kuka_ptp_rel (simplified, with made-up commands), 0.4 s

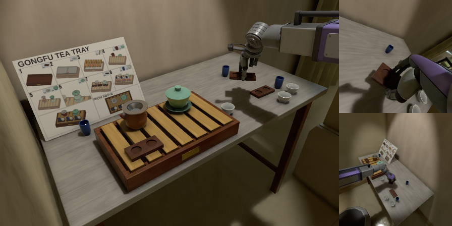R joints 4 81 84 -31 -58 60, 684 -121 114, 1 1 -100, 61 -80 0, 49, tips 15 13 122, 24 77 123, 6 77 123, -8 29 65, -17 31 56. Torso joints 683. Base. Camera 188 718 575, 62 -53 -58, -66 -75 -3

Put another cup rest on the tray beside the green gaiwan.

GRIP(34.3)
SET_base({forward -14.3, left 2.3, turn_left -0.02})
